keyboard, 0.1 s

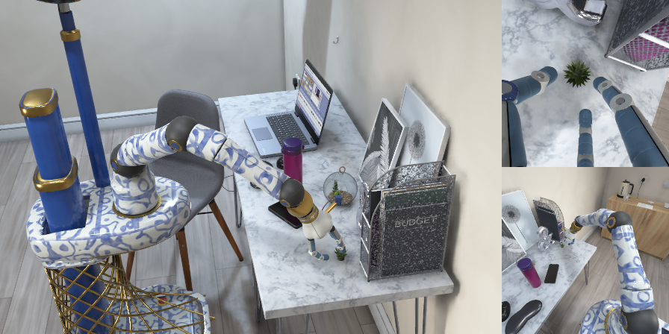R 179 1116 1371, 50 86 15, 2 16 -99, 53, tips 0 -45 147, 13 13 155, -34 20 147. Camera 1180, -3 52 85, 100 6 0

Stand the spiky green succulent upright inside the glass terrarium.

> d2 f6
